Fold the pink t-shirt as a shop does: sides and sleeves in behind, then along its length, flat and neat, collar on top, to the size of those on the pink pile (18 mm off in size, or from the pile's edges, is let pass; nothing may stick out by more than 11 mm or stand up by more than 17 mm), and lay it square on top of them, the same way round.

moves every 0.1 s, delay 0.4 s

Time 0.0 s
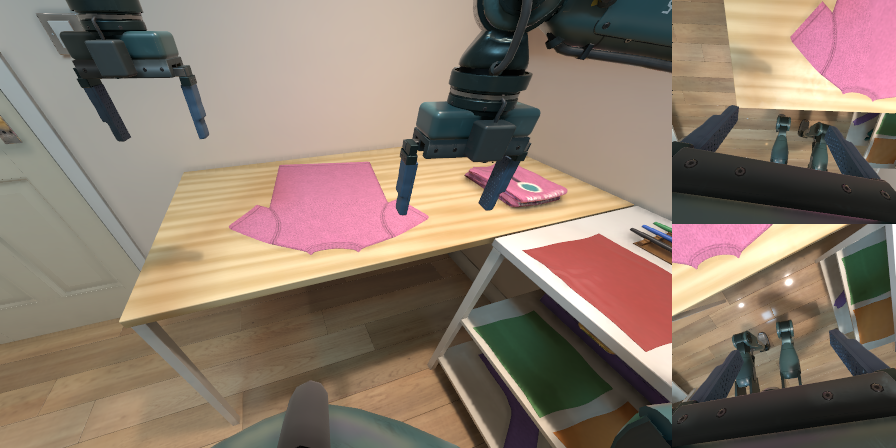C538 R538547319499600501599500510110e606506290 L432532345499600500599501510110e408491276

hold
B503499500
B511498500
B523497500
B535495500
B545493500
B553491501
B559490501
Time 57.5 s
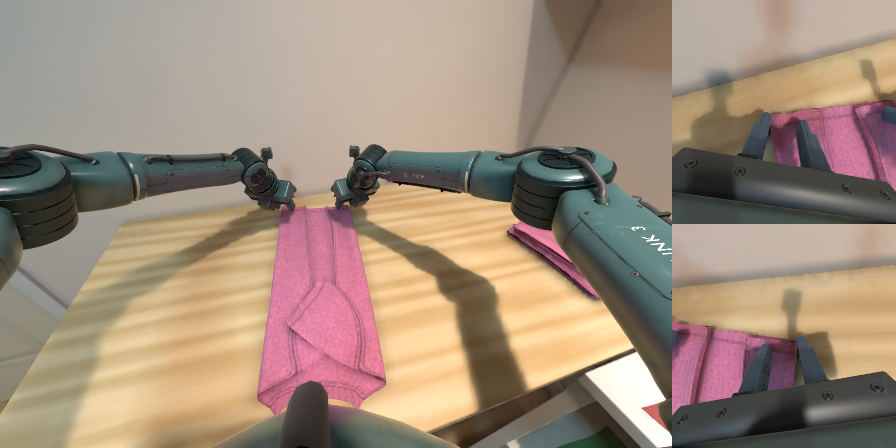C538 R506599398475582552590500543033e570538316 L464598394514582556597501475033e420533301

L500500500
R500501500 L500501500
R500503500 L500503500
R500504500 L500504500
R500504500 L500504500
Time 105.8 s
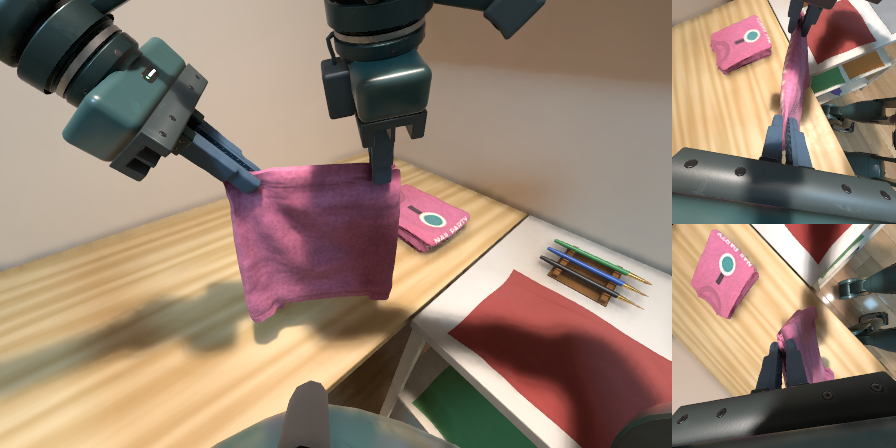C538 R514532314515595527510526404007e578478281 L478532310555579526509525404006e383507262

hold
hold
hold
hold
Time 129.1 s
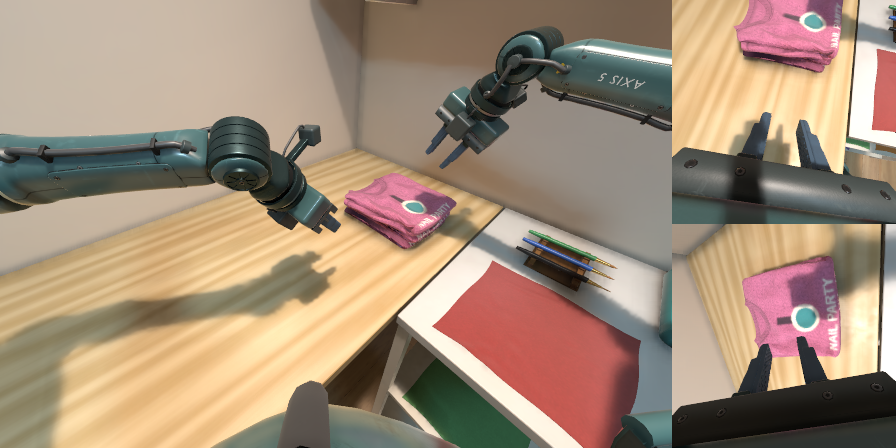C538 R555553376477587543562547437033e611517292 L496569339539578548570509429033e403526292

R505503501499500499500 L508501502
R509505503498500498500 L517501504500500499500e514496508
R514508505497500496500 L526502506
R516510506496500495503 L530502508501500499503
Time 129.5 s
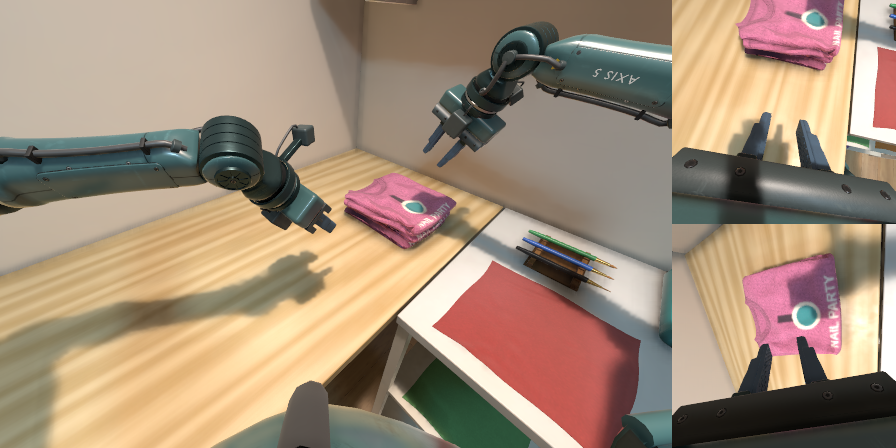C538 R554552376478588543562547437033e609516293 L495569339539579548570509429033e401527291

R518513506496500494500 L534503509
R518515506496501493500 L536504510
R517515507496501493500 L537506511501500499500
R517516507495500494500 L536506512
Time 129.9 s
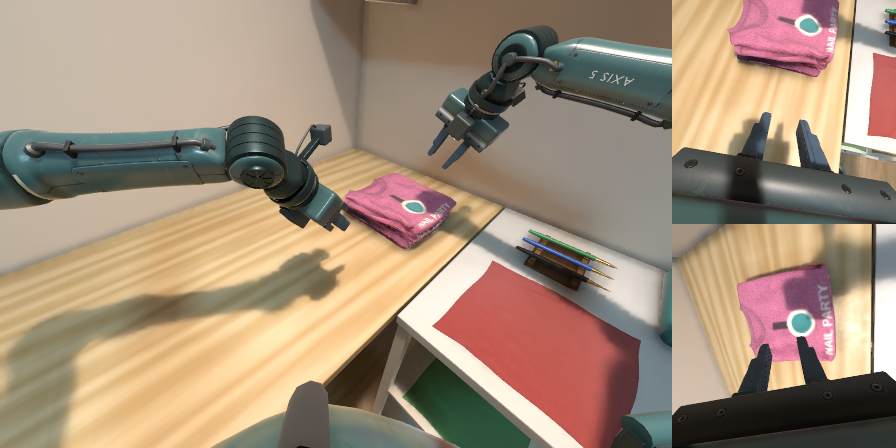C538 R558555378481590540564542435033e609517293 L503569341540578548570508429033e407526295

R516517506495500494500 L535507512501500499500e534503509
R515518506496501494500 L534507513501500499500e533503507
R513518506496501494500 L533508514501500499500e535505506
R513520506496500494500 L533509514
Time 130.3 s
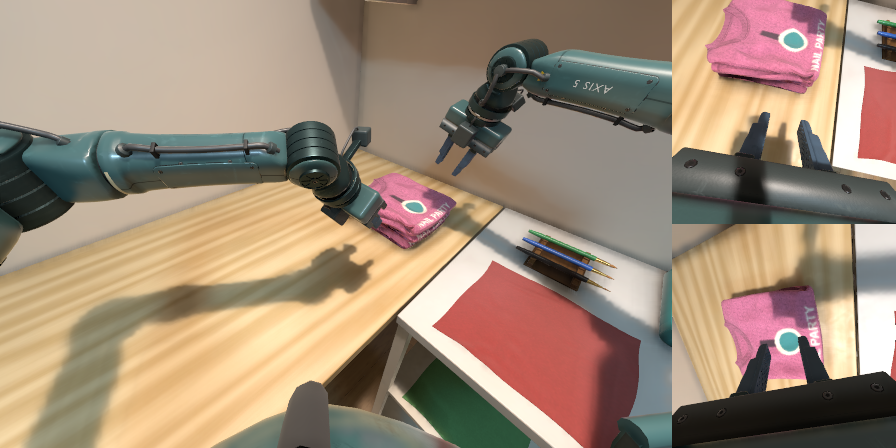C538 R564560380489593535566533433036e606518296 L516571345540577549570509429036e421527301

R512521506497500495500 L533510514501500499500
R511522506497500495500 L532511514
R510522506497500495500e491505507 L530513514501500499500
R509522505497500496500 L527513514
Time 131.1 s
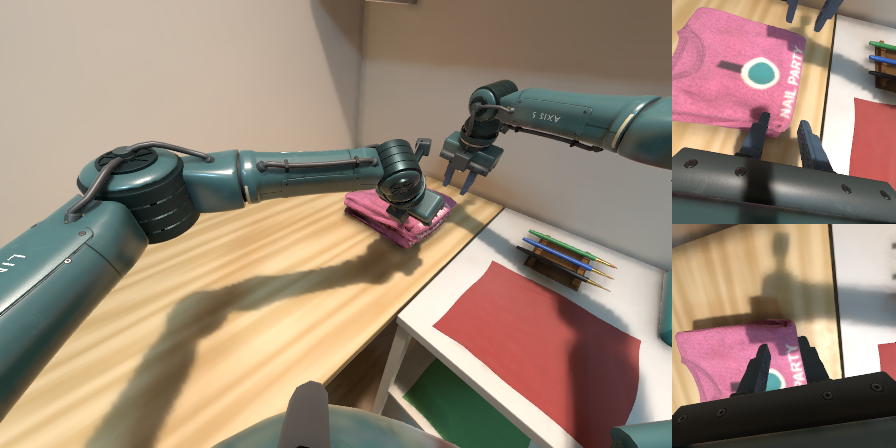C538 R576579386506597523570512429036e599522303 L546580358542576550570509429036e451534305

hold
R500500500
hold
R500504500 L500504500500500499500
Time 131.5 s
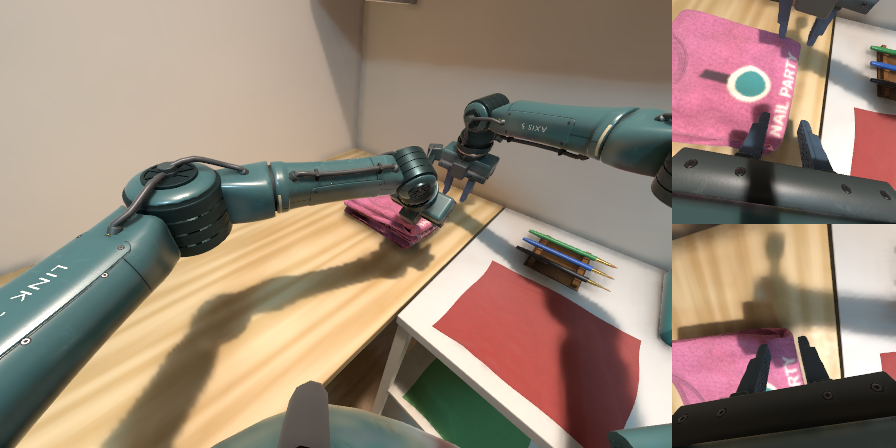C538 R578584387508598520570509429036e597525304 L552583361542576550570509429036e460537304

R500508500500500499500 L500507500
R500510500 L500510500
R499510500 L501511499
R499510499 L501511499
R500509499500501500500 L500509499e501502501
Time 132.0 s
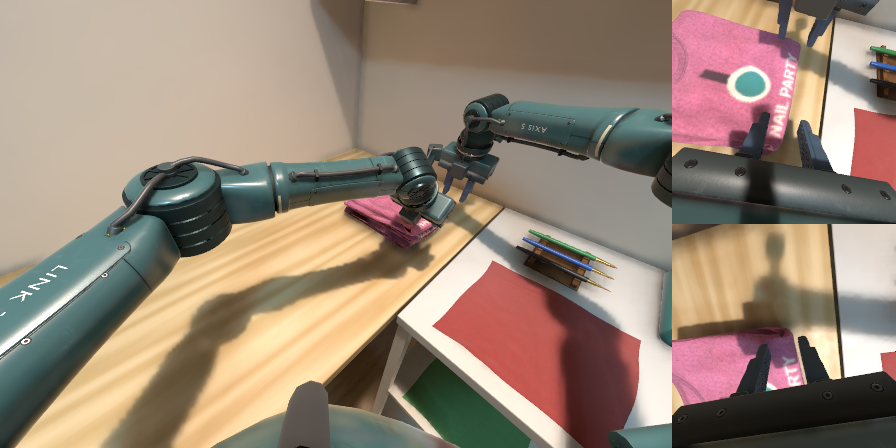C538 R578584387508598521570509429036e598525305 L552583361542575551570509429036e460538304

R500505500 L500505500e500499500
hold
hold
R500500500
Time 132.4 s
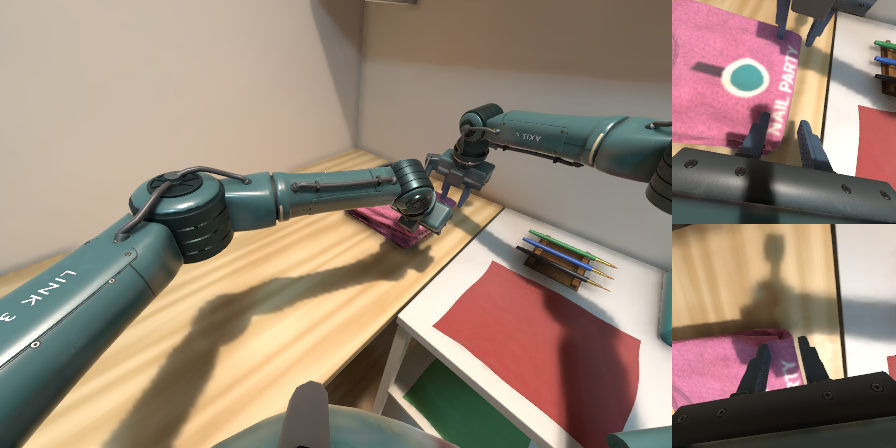C538 R577588387509597521570509429036e597527305 L552587361543575550570508429036e460541304

hold
R500501500 L500501500
R500503500 L500503500
R500504500 L500504500
R500503500 L500503500
R500503500 L500502500
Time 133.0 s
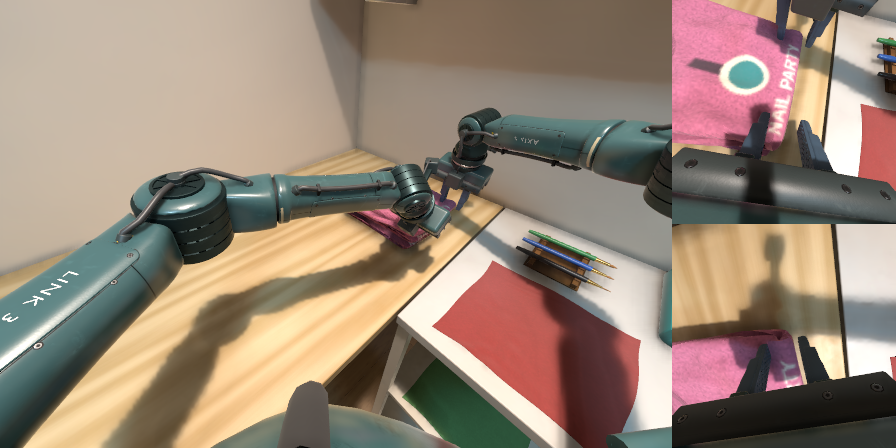C538 R577590387509597521569509429036e597527305 L552589361543575551570508429036e460540304

R500503500 L500503500
R500503500 L500503500
R500503500 L500503500
hold
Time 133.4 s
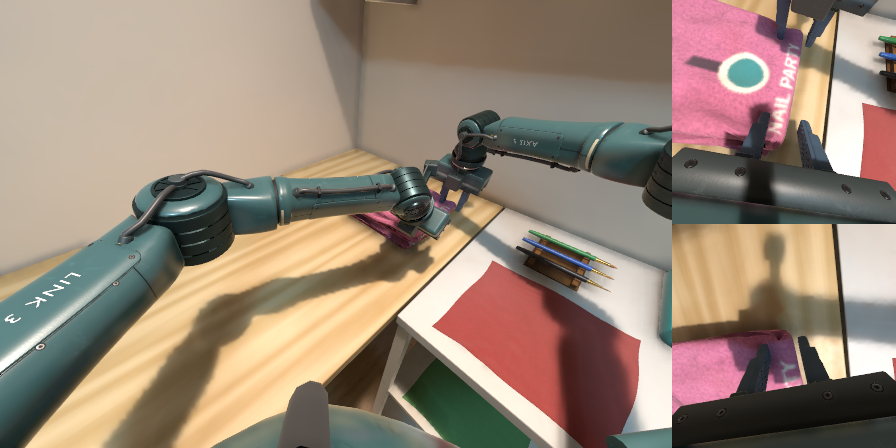C538 R577591387509597521569509429036e597528305 L552590361543575551570508429036e460541304

hold
L500501500500500500500
hold
R500502500500500499497 L500501501500500500497
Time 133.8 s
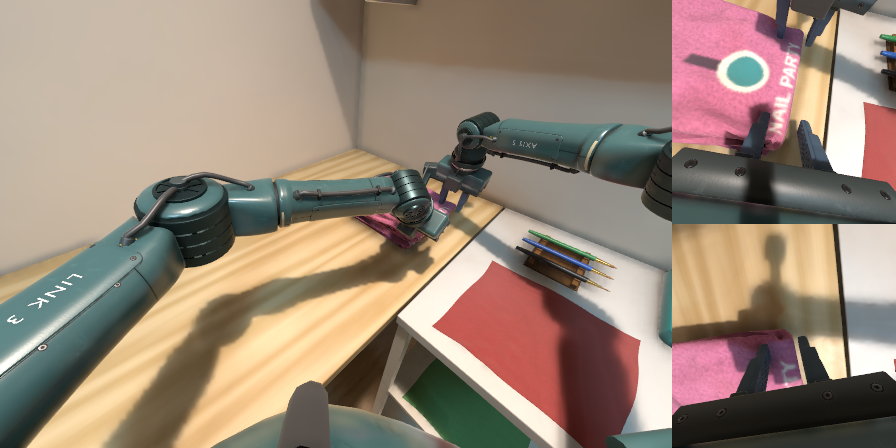C538 R577592387509597521569509429036e598528305 L552591361543575551570508429036e460542304

hold
R499502501499499499495 L499501501500500500493
L499502502
R499503501499500500493 L499502502499500500495
R498503502 L498502502
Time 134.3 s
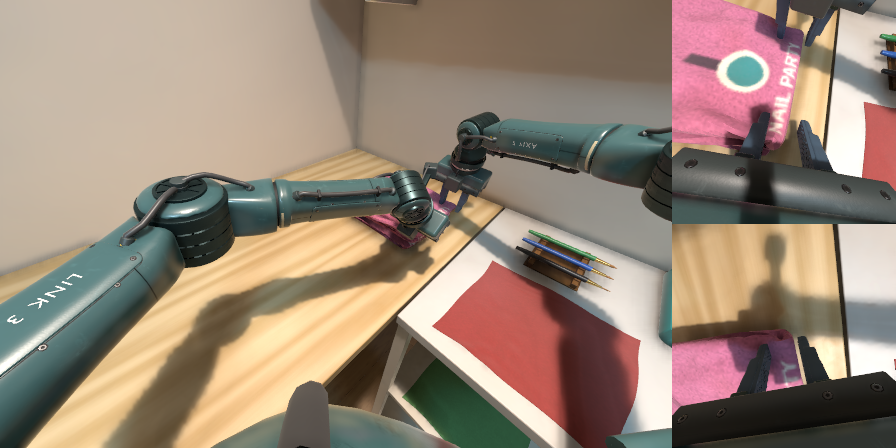C538 R577592387509597521569509429033e598528305 L552591361543575551570509429035e460542304

R498503502500500500495 L498502502500500501495
R498503502501500501500 L498502502501500501500
R499504502501500502494 L499502502502500502493
R498504502502500503500 L498503503502500503500
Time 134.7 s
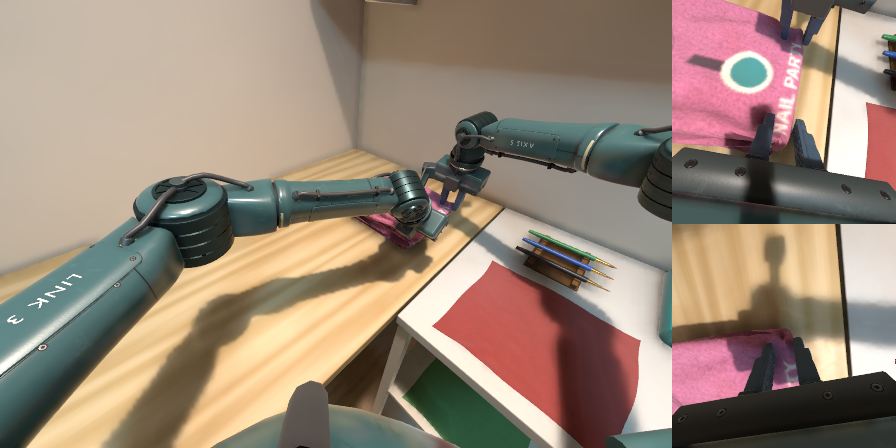C538 R577592387509597521570509429022e597528306 L552591362543575551570509429023e460542304

R498503502503500503495 L498503502502500504496
R497503503503500503500 L498502503503500504500
R497504503503499503496 L498503503503500503497
R497503503503499503500 L497503503503500503500
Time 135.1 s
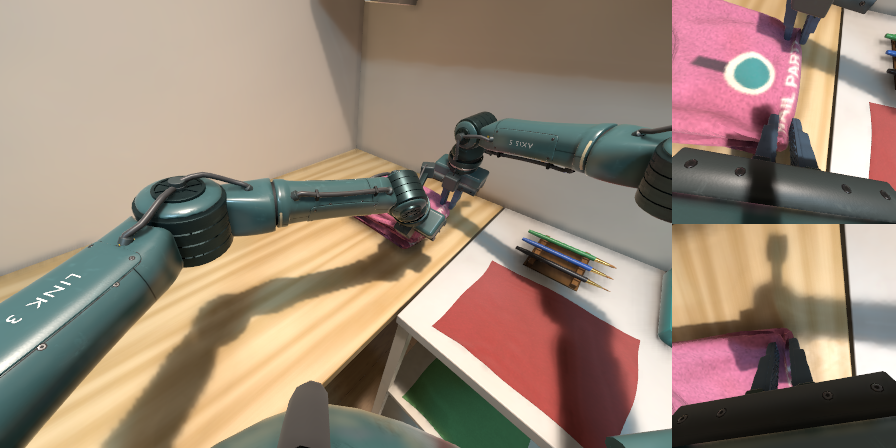C538 R576592388508597522570511429014e597529306 L551591363541574552570511429013e460542304

R498503503503500503500 L498503503502500503500
R498503503502500503500 L498503503502500503500
R498503503502500502500
L499503502501500502490
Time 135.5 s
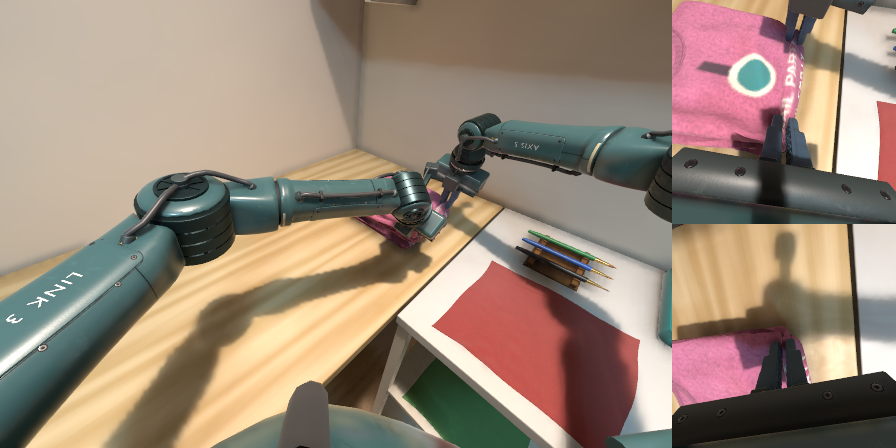C538 R575591389504596527569517430007e599529305 L550591363538574556569517430006e461541304

hold
hold
hold
hold
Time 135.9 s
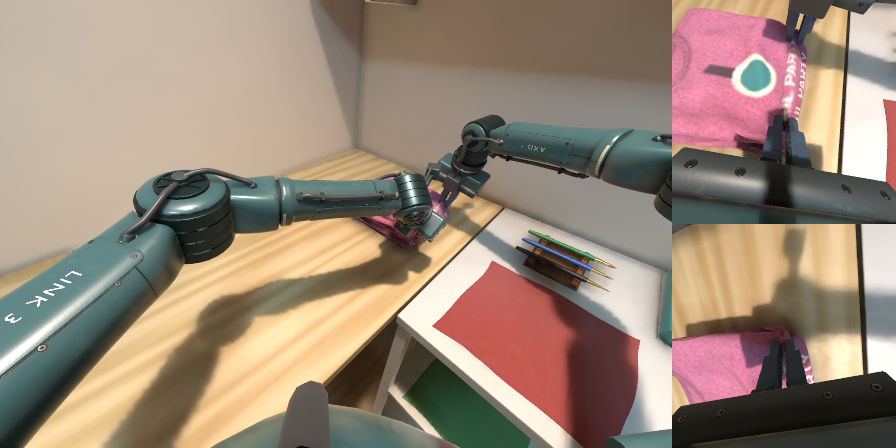C538 R574591390500595530569522430007e601529304 L549591364536573558568522430006e461540304

R499496502501500501500 L499496503
R499488503502500503500 L497488504501499502500
R498479504503500504500 L496479505502499503500
R496473504504500504500 L496473505502500503500
R495470505505500505490 L495471506503500503500
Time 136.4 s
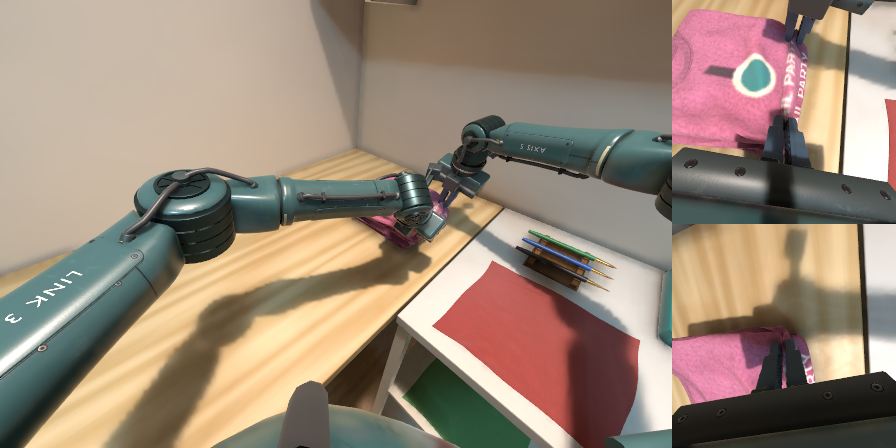C538 R574591390500595531568522431006e601529304 L549591364535573558568523430005e461540304

R495471506506501506500 L494472507504500504500
R494470507508501506500 L494472507505500504500
R493471507508500506500 L494471507506500504500e499480497
R493471508508500506500 L493471508506500505500
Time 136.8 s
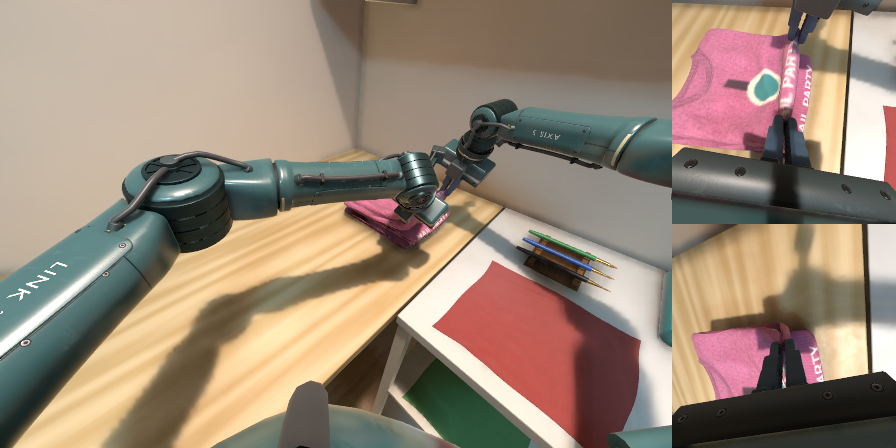C538 R573581391495593535567530432006e602527302 L547581366532573560568527431005e461536304

R493472508508501506500 L493472508506500505500
R493477508507501505500 L493477506505500504500
R494483506506500504500 L494482505504500503500
R496490504 L497490503
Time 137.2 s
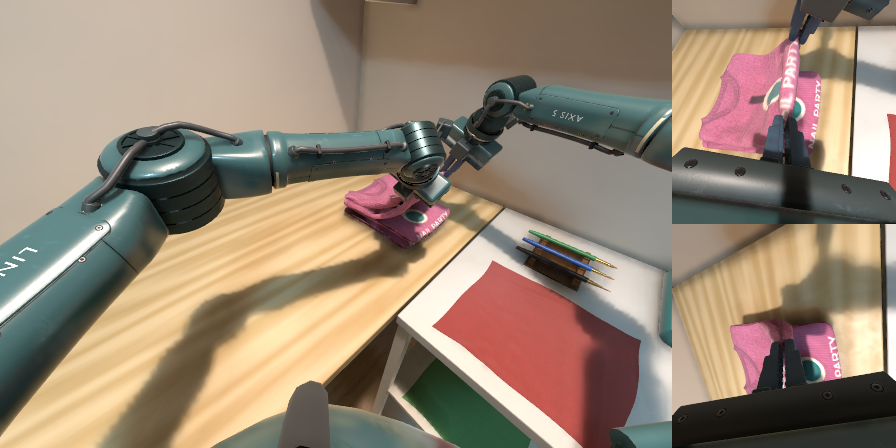C538 R570569394487588545563542435005e605524299 L545569369528570566566536434005e461528303

hold
hold
hold
hold
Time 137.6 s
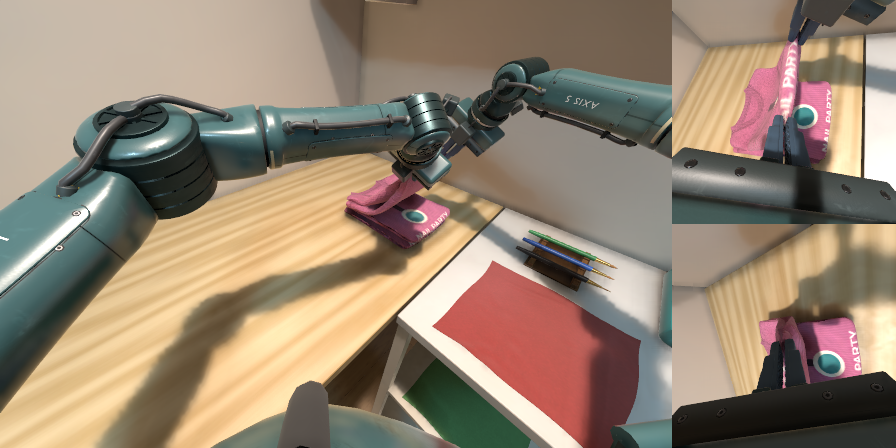C538 R568560397481582553560553439005e606523298 L542560371524567570563544436005e461523302

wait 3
R497495503501501501500 L497495503501500501500
R494490506503501502500 L494489506502501502500
R492484508504501502500 L492484508503501502500
R491482509504501503500 L492483509503500502500
R491479509504501503500 L491480509503500502500
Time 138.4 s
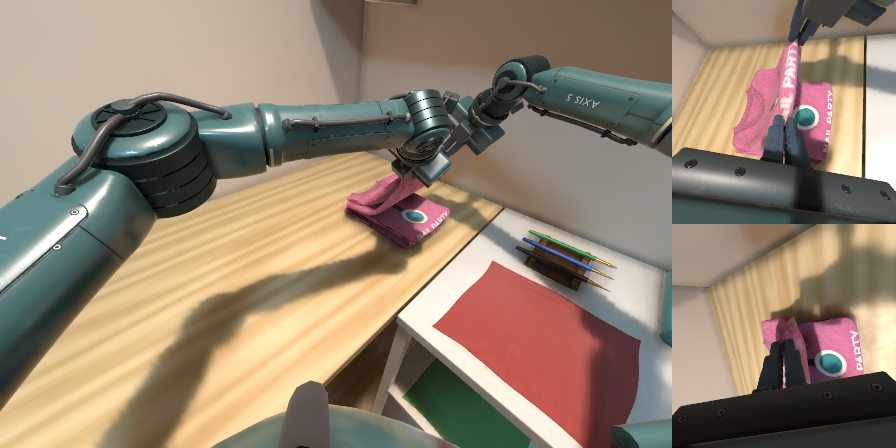C538 R567559397481582553560553439005e606523298 L542559371524567570563544436005e460523302

R491476509505501503500 L491476509504501503500
R492472508506501504500e495490500 L492473508505501503500e499486496
R493469507507501504500 L494470506505500503500e501484494
R496465504506501504500 L497465504505500503500e503484493
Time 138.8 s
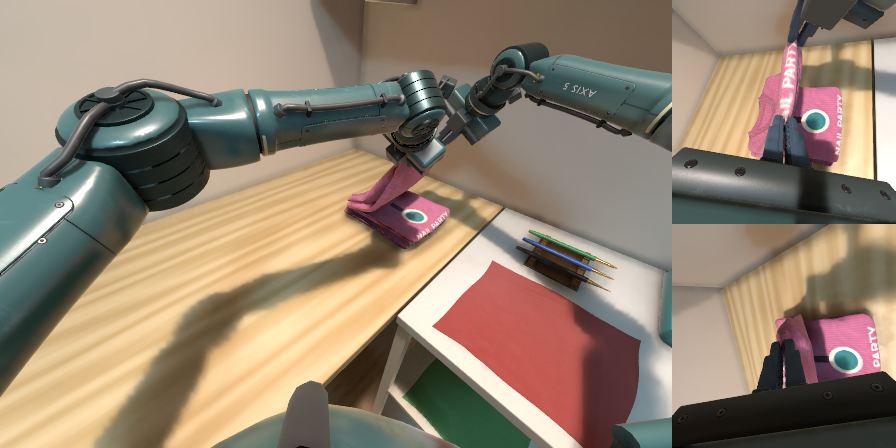C538 R564553400479579558557558441005e604521299 L539553375523565572561548437004e459520302

R499461502505501503500 L499462501504501503500e505485493
R500464501503501502500 L500465500503501502500e505486493
R499472499502502501500 L499472499503502501500
R497484495500503500500 L496484497501504500500
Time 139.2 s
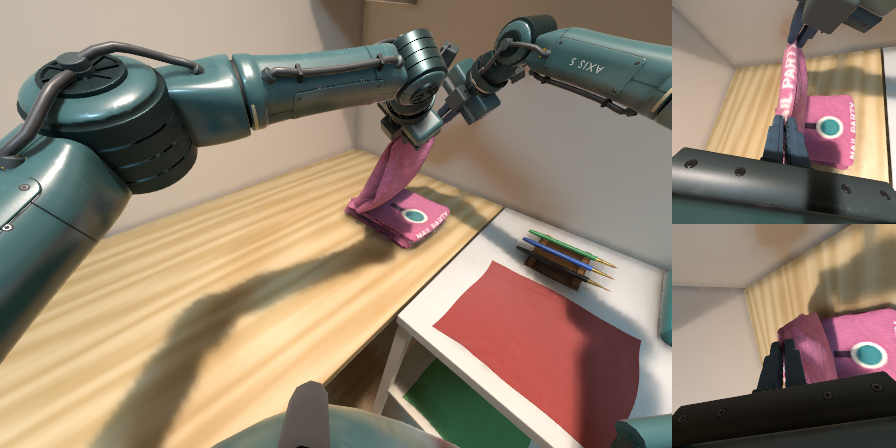C538 R561540403476573564553566446005e601517300 L535540378520561576559555440004e459515300

R495495490498505499500 L492494492498505499500
R490500483497506498500 L487499486497506498500
R487501476496507498500 L482501481497507499500
R483501469496507499500 L477501476497507499500
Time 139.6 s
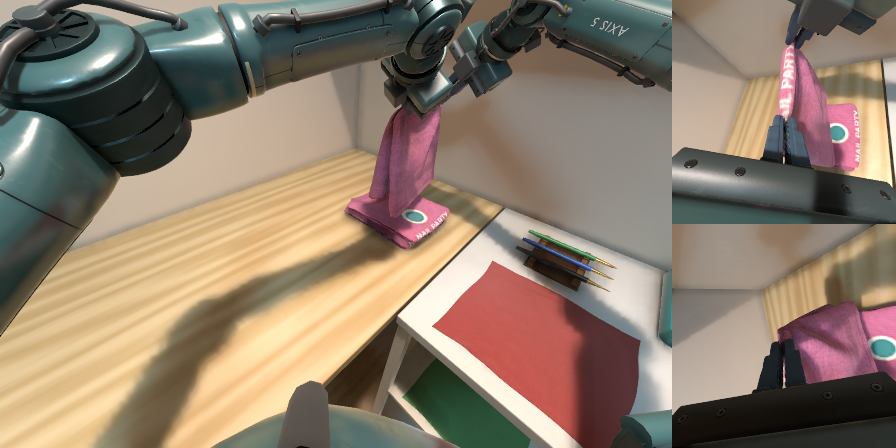C538 R560527403475569568549569447005e599513299 L535527378521558578556559441004e460509297

R480501465496506499500 L474501473497507499500
R479501462496506499500 L472500470497506499500e455497495
R478501460495506499500 L471501469496506499500e456498492
R478501460495506499500 L471501469496507499500
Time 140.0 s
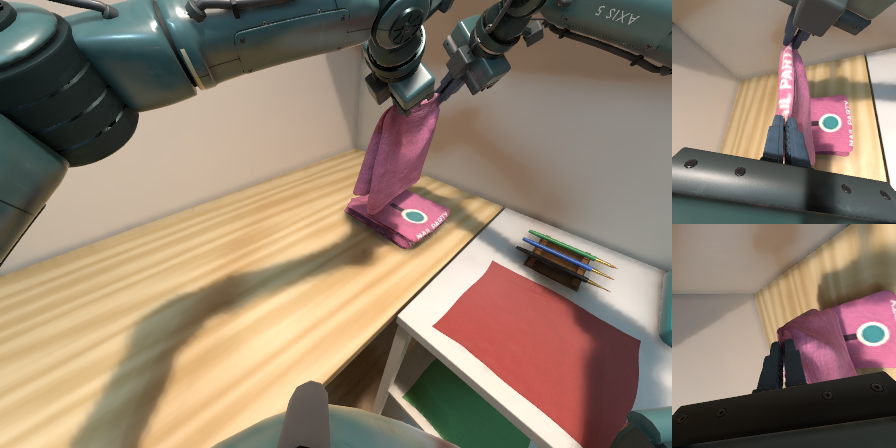C538 R556526395483573566546565440005e600509296 L529527371529561574551555434004e449508299

R478501461496506498500 L472501470497507499500
R480501463496506498500e495485493 L475501471497507499500
R482502464495506499500 L477502473496506499500
R483502466494507500500 L479502475496506500500
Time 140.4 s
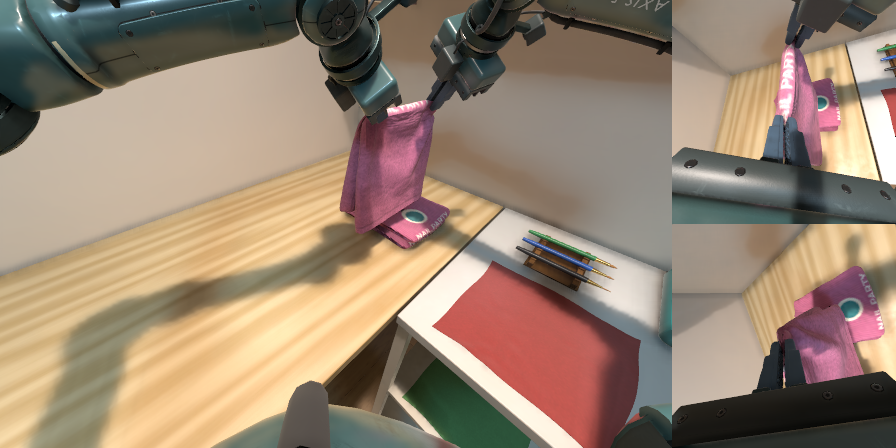C538 R547527378490577563541561432005e603505292 L517527358537563568546551427004e429507297

R483502468494507500500 L480502475496506500500
R483501468494506500500 L481502475495507501500
R484502467494506500500 L481502475495507501500
R485502468494506499500 L482502476496506500500e478504487
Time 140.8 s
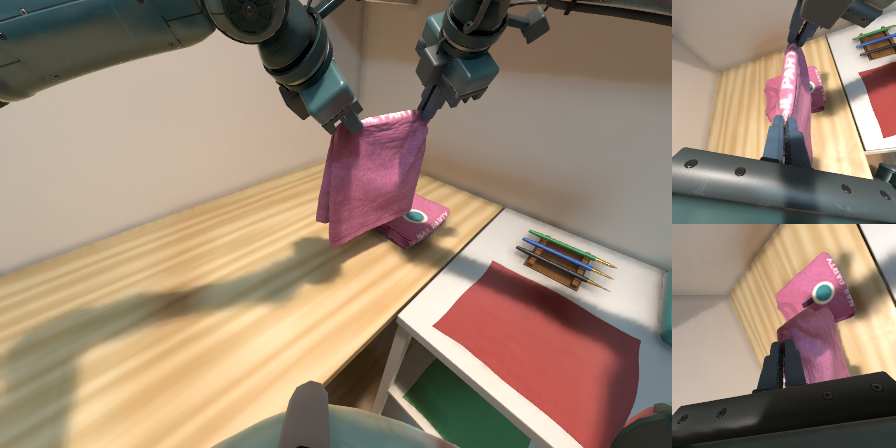C538 R539528362498581559536555425005e601499289 L506528346545566561539547421004e414510293

R485502468494506499500 L482502475496506500500e478504486
R484502467494506500500 L482502475496506500500e480506486
R484503467494506500500e487488496 L482503475495506500500e481508487
R485503467493506500500e486487496 L483503475495506500500e482508487
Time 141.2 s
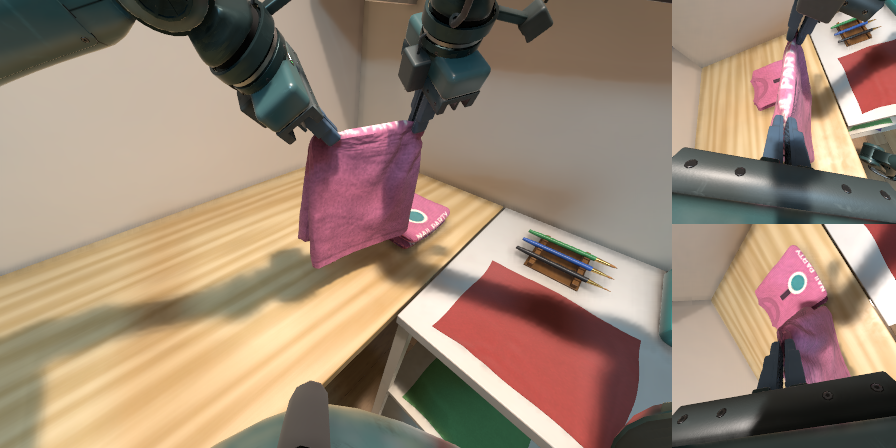C538 R532529348503586552529549418005e597495288 L498529335550569552531542415004e403513288

R485503467494506500500 L483503475496506500500
R486503468494506499500 L485504476496506501500
R487503470494505499500 L486503477496506501500
R489503473495505500500 L487503479496506500500
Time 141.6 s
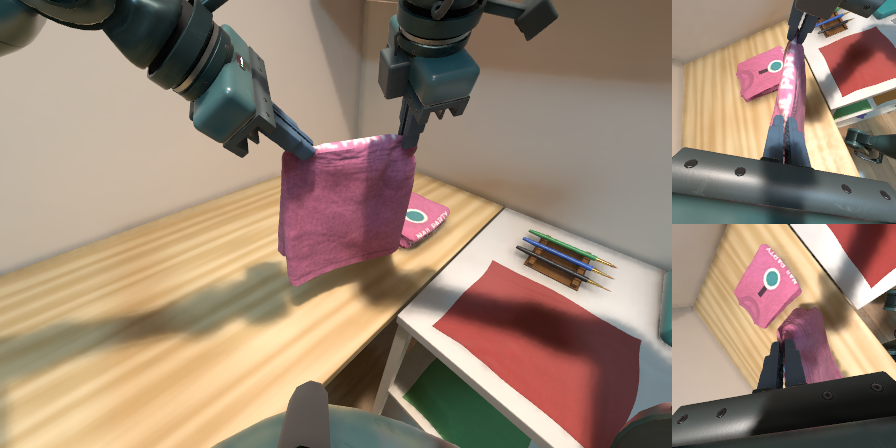C538 R525530334508590543522541411005e592490287 L491530324554572543524536410004e394515282

R490503475496505500500 L488503481497505500500
R490502478496504500500 L490503483497504500500
R491502481496503500500 L492502485497503500500
R494502484497503500500 L493502488498503500500
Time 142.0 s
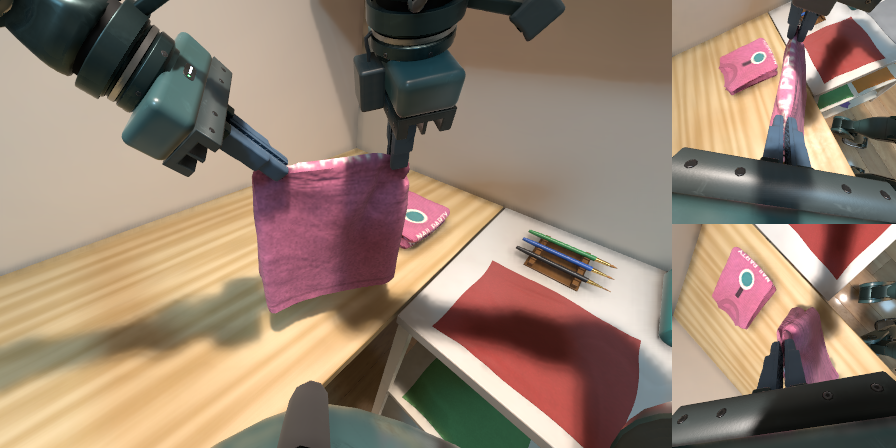C538 R520531320513593535515533407005e587485286 L484531314557575534516531406004e387519276

R495501487498503500500 L494501490499503500500
R497501492e496496497 L497501494499502500500
R499500497499500500500e498497497
hold
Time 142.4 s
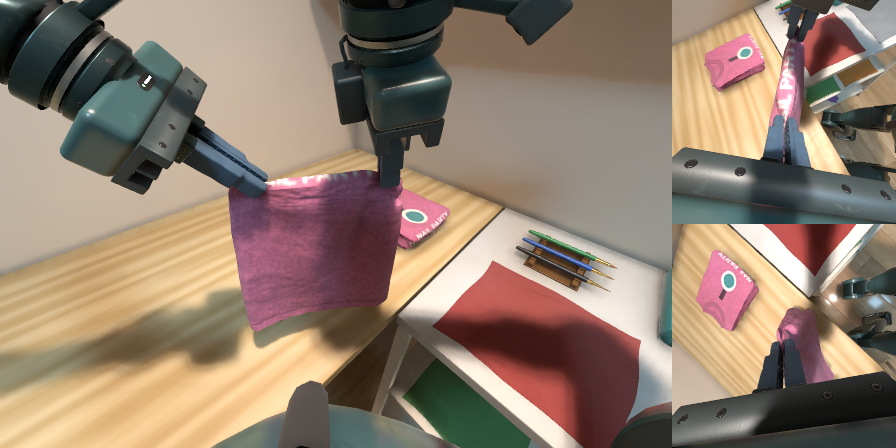C538 R516532311515595529510528404005e583483286 L480532307559576528511527404004e383522272

hold
hold
hold
R500500501
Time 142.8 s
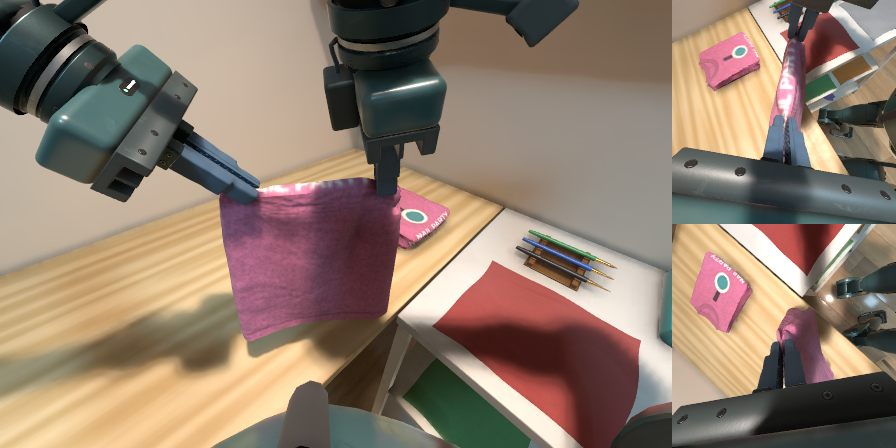C538 R515533308515595527508526404005e581482285 L479533305560576526508526404004e381523270

hold
hold
R500499500
hold
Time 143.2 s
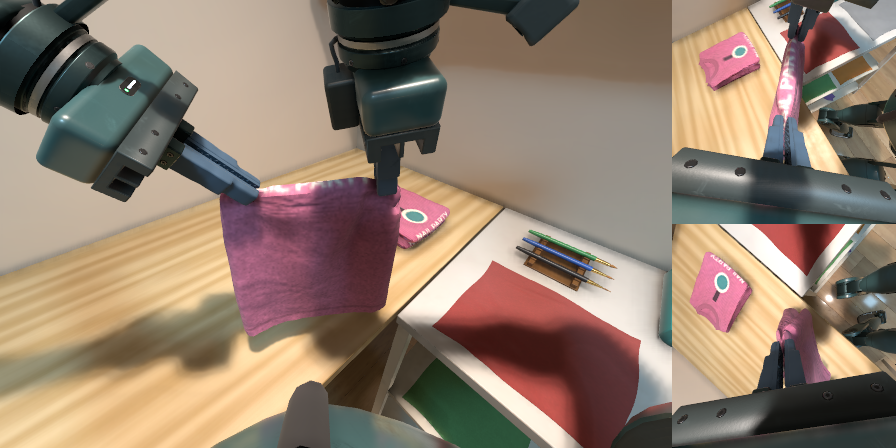C538 R515532308515595527508526404005e581482285 L479533305560576526508526404004e381523270

hold
hold
hold
hold
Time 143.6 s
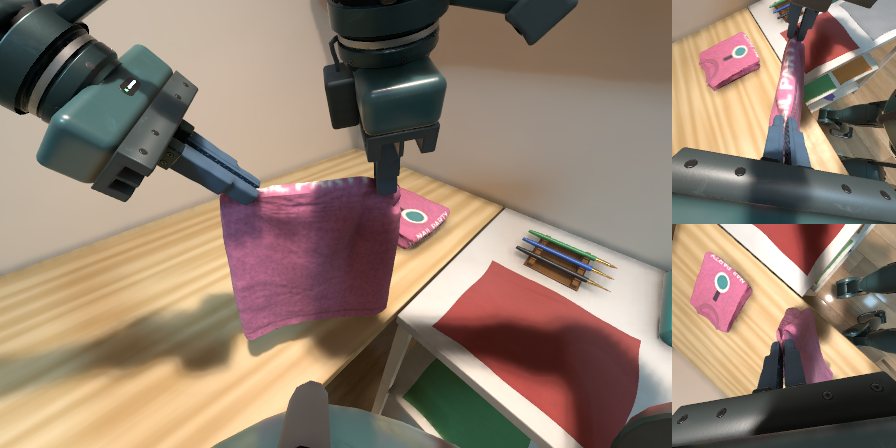C538 R515532308515595527508526404005e581482285 L479533305560576526508526404004e381523270

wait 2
B496503507
B489508521
B481515537
L498499498 B473520551
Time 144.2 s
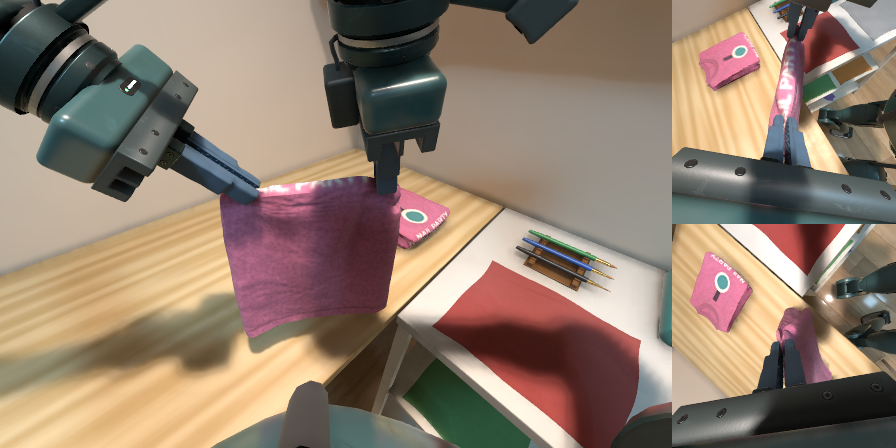C538 R515532308515595527508526404005e581482285 L479533305560576526508526404004e381523270

B467524561
B463526568
B462528571
B462527571
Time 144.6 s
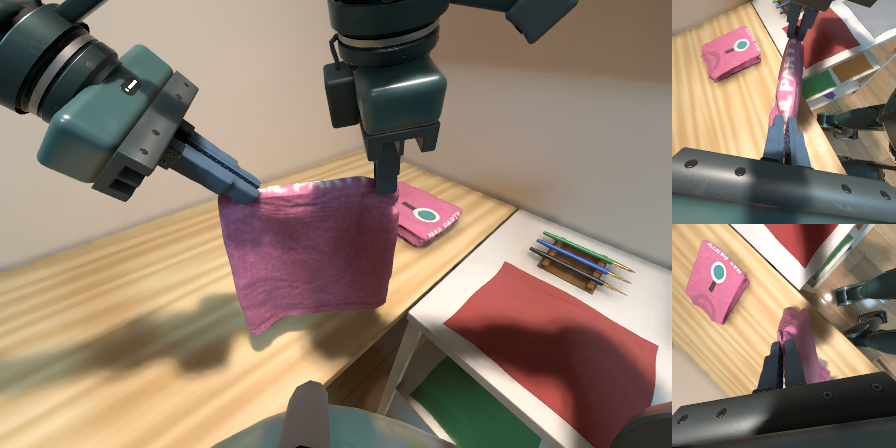C538 R515532308515595527508526404005e581482285 L479533305560576526508526404004e381523270

B465525566
B469522557
B476517545
B484512531
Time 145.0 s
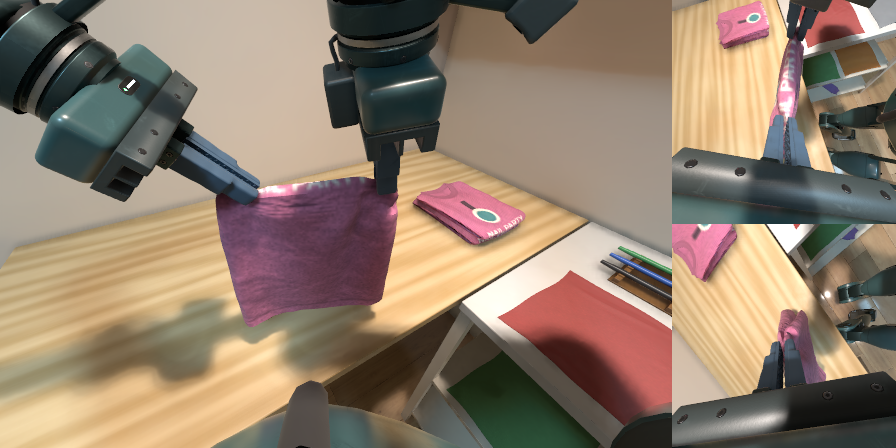C538 R515532308515595527508526404005e581482285 L479533305560576526508526404004e381523270

B493506516
hold
hold
hold
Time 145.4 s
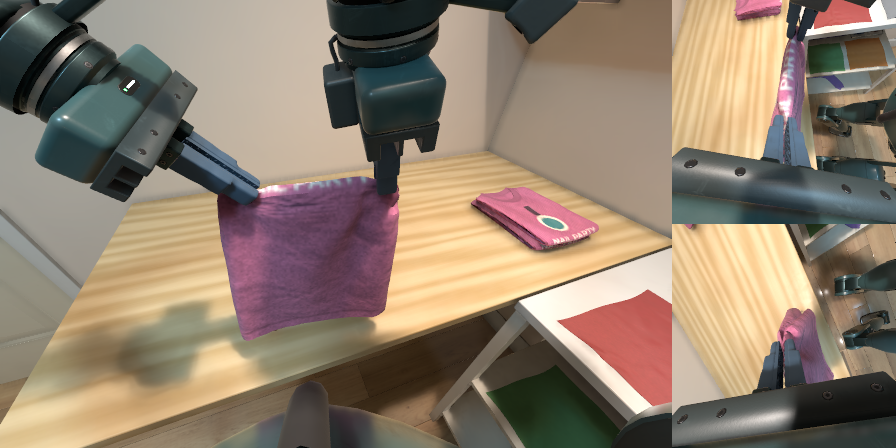C538 R515532308515595527508526404005e581482285 L479533305560576526508526404004e382523270

hold
hold
hold
hold
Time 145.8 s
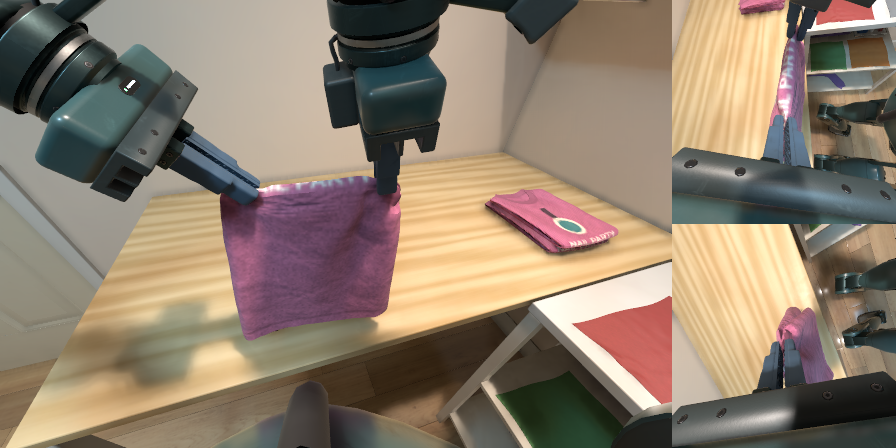C538 R515532308515595527508526404005e581482285 L479533305560576526508526404004e381523270

hold
hold
hold
hold
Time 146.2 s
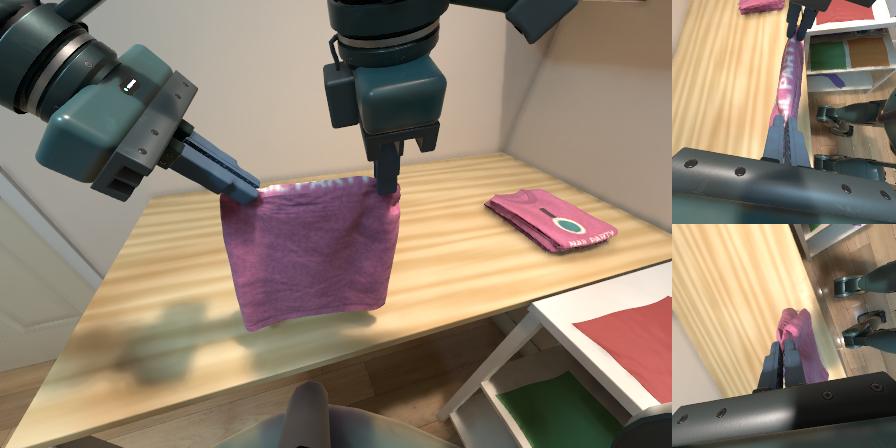C538 R515532308515595527508526404005e581482285 L479533305560576526508526404004e381523270

hold
hold
hold
hold
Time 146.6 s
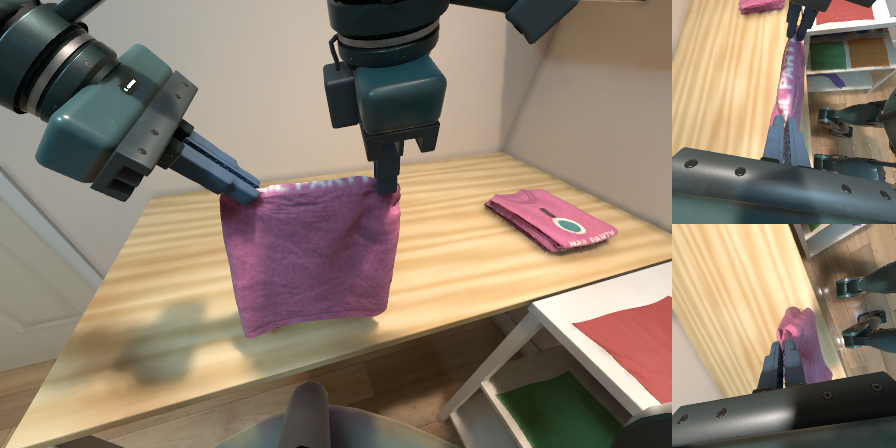C538 R515532308515595527508526404005e581482285 L479533305560576526508526404004e381523270

hold
hold
hold
hold
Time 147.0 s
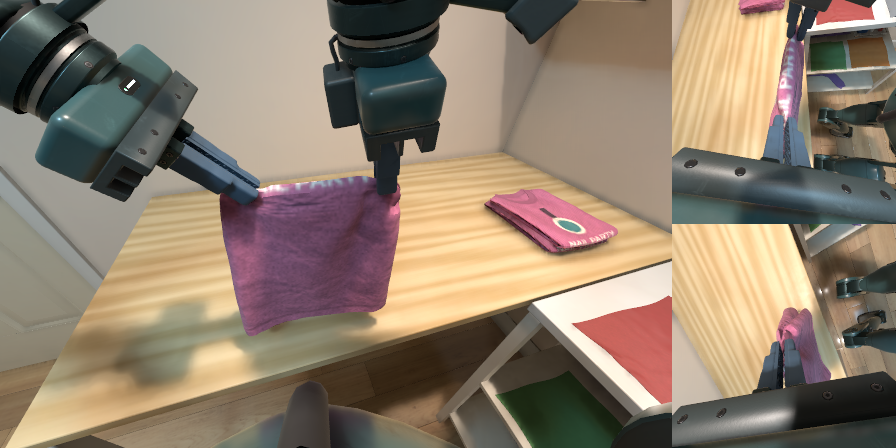C538 R515532308515595527508526404005e581482285 L479533305560576526508526404004e381523270

hold
hold
hold
hold
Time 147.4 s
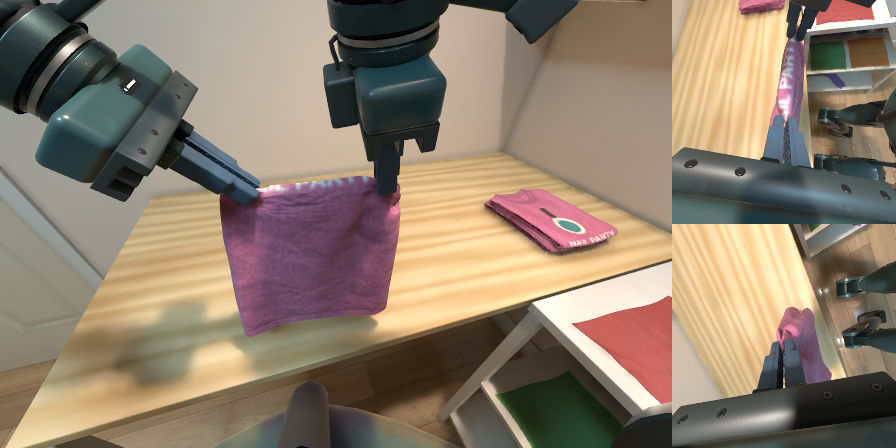C538 R515532308515595527508526404005e581482285 L479533305560576526508526404004e381523270

hold
hold
R501504500 L501504500
R501509500 L501508500
